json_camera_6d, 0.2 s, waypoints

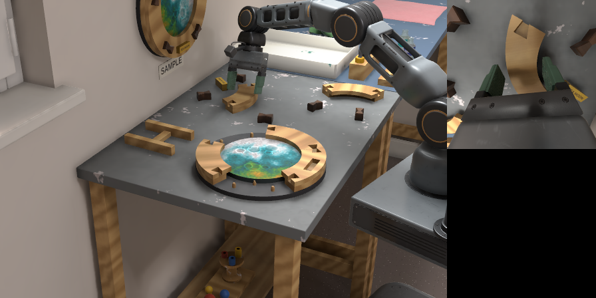R 59 -173 1828, -14 98 15, -91 -19 36, 71. Base. Camera 749, -1 -88 -47
{"arm": {"position": [0.059, -0.173, 1.828], "rotation": [-0.382, 0.084, -0.920, -0.913, -0.188, 0.362], "gripper": 0.071}, "base": [0.000, 0.000, 0.000]}

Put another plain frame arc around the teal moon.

{"arm": {"position": [0.059, -0.163, 1.833], "rotation": [-0.383, 0.084, -0.920, -0.913, -0.188, 0.362], "gripper": 0.071}, "base": [0.000, 0.000, 0.000]}
